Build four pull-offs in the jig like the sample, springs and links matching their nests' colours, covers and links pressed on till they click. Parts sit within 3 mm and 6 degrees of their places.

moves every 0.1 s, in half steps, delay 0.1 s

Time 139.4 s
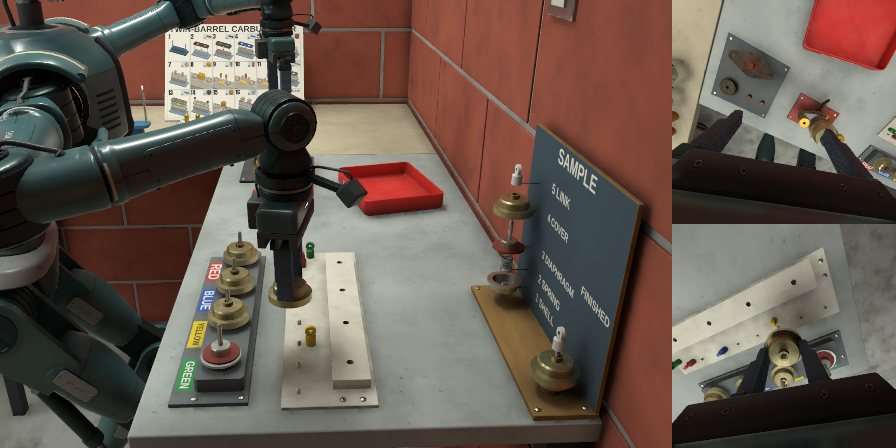C525 R481605421500600501486501401041e412562393 L469580583500600499530499405110e414538632

R446500436
R461500455
R476500472
R488500489
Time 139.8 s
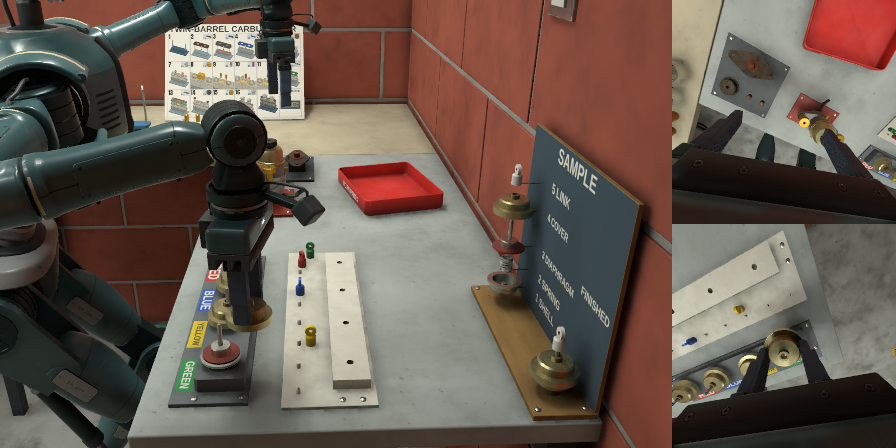C525 R473605411501600500486500401041e401563391 L469580583500600499530499405110e414538632

R496500495
R500500500
hold
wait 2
R485500504
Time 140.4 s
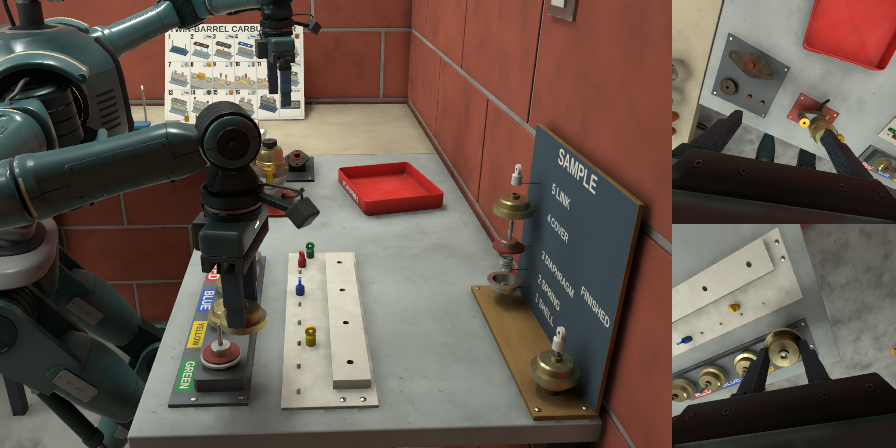C525 R472605410500600500486500401041e400563391 L469580583500600499530499405110e414538632

R468502506
R462510507
R470520507e473512502
R479524504
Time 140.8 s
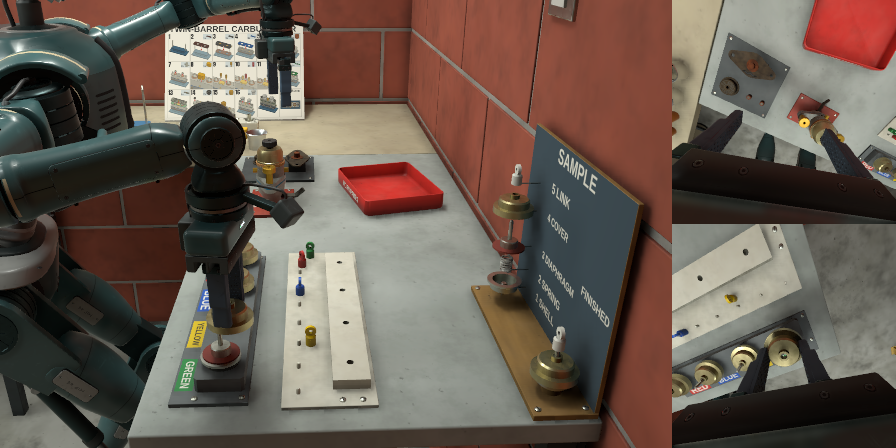C525 R466606411501600500486500401041e394564391 L469580583500600499530499405110e414538632

R489526502
R494530501
R500532500
R501532498
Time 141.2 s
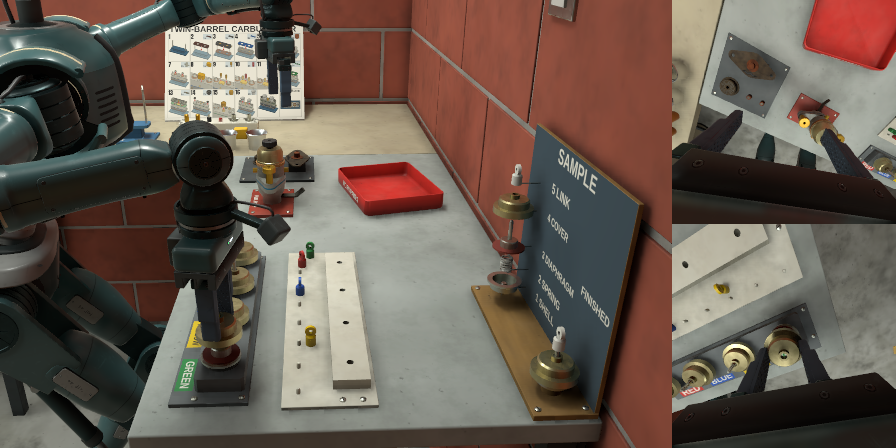C525 R464612412500600500486500401041e392564391 L469580584500600499530499405110e414537632

R500530500
R500524500
R500516500
R500508497
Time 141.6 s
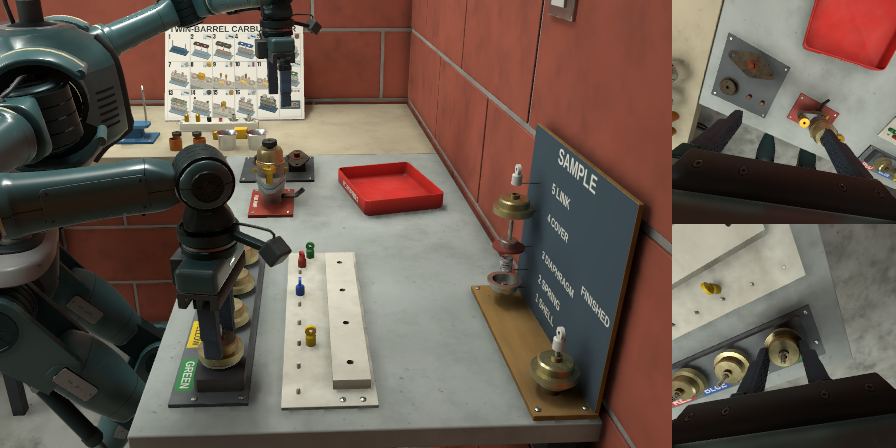C525 R464618412500600500486500401041e391564391 L469580584500600499530499405110e414537632

hold
hold
hold
R500510500
R500516500
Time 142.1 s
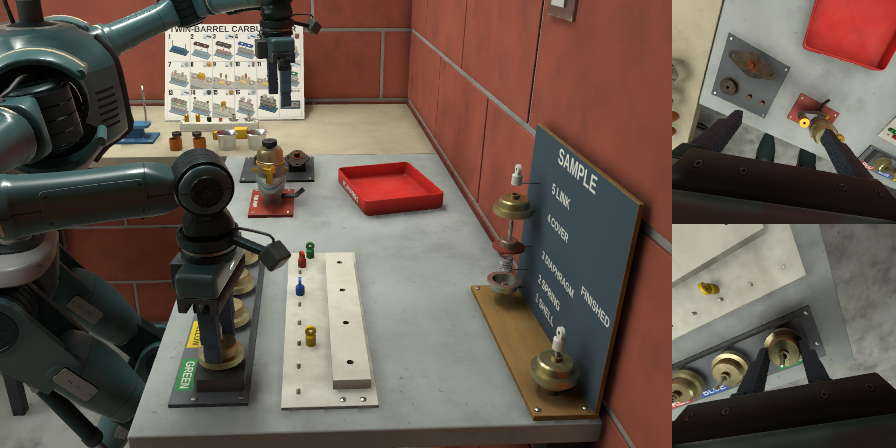C525 R464619412501600501486501401041e391564391 L469580584500600499530499405110e414537632

R500522500
R498526499
hold
hold
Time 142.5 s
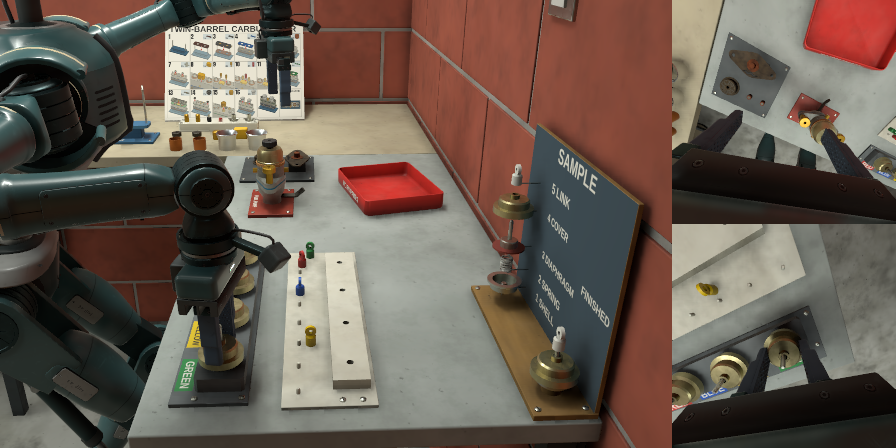C525 R464619412501600500486500401041e391564391 L469580584500600499530499405110e414537632

hold
R500512500
R500504500
R500500500
R500498500502500501513
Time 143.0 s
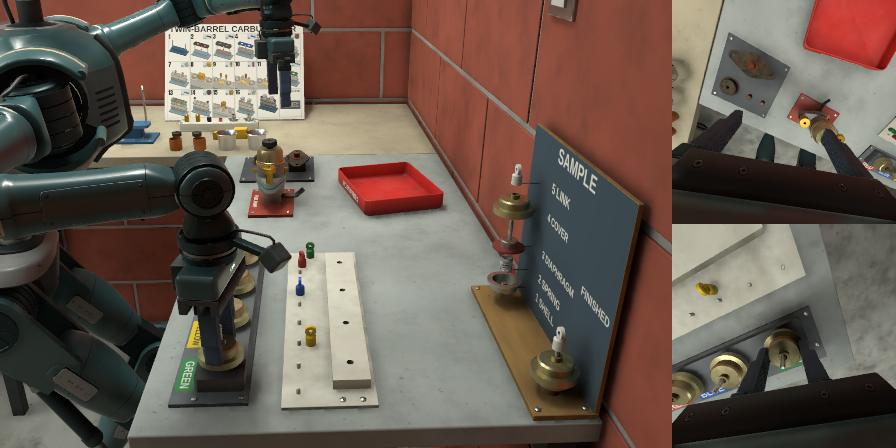C525 R464619412501600500486500401041e391564391 L469580584500600499530499405110e414537632

hold
R500498500
hold
R500496500
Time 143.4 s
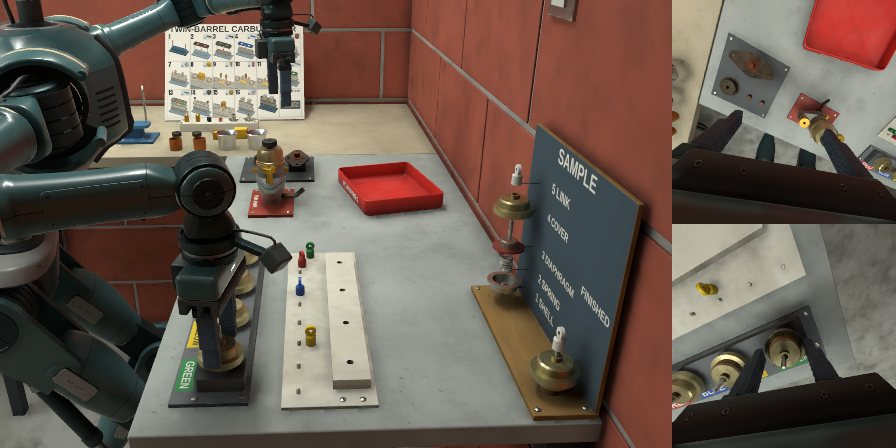C525 R464619412500600501486501401054e392564391 L469580583500600499530499405110e414537632

R500484500e500506500
R502470501e504510501
R510456507500496500500
R525450517500492500465
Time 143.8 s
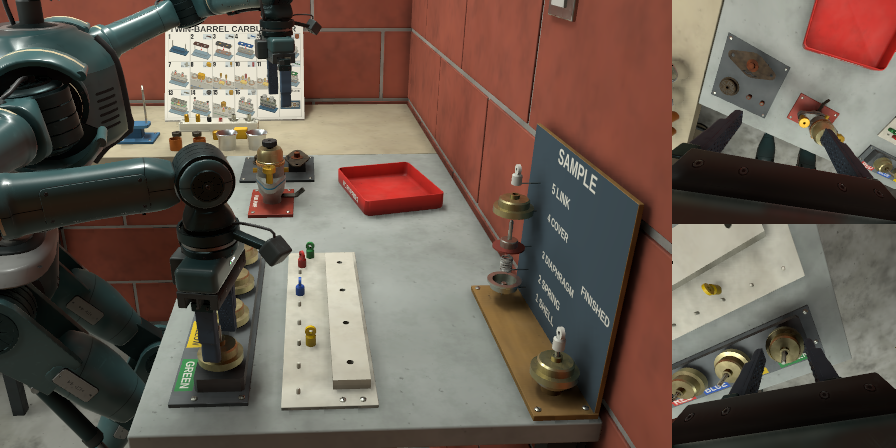C525 R464614412500600501486501401054e393565391 L469580583500600499530499405110e414537632

R550464530500488500500
R573482543500486500500
R584498551499486502500
R586508553500486500500
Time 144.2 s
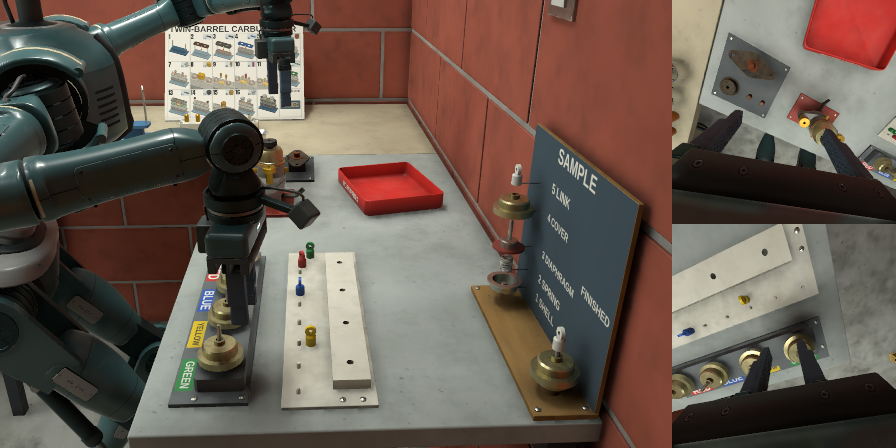C525 R476608418500600501495501400026e409561392 L469580583500600499530499405110e414537632

R573526546500488500500
R555538534500490500500
R534538521498492499500
R517528511
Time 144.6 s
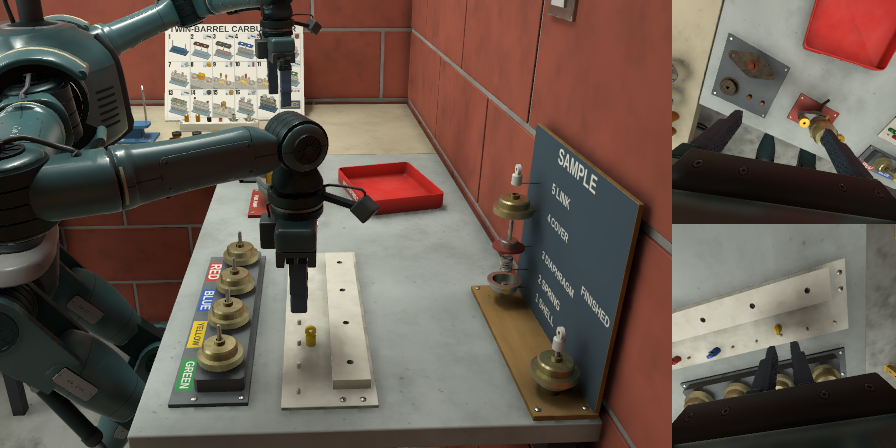C525 R490614427499600500504500400019e423559396 L469580583500600499530499405110e414537632

R505516504501498498500
hold
hold
hold
